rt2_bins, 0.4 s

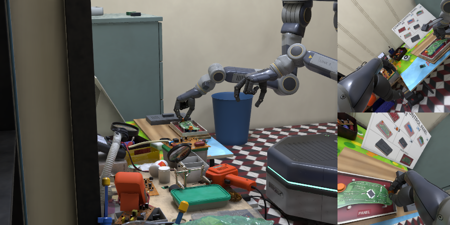R 578 -220 373, 12 -6 -99, 90 -42 13, 4, tips 15 38 123, 23 57 125, 6 56 125, -10 43 56, -22 42 51. L 430 132 508, 30 -7 -95, -93 20 -31, 57, tips 15 -10 124, 23 -83 125, 6 -83 125, -10 -41 66, -21 -39 59. Base. Camera 1129 1888 903, -22 -95 -23, -97 23 -2

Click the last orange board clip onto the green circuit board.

0 128 128 126 128 128 128 248 126 107 137 130 139 133 128 138 133 128 128 128 128 128 128 128 128 128 128 128 128 102 128 128 128 128 128 128 128 128 128 128 128 128 128 128 128 128 128 128
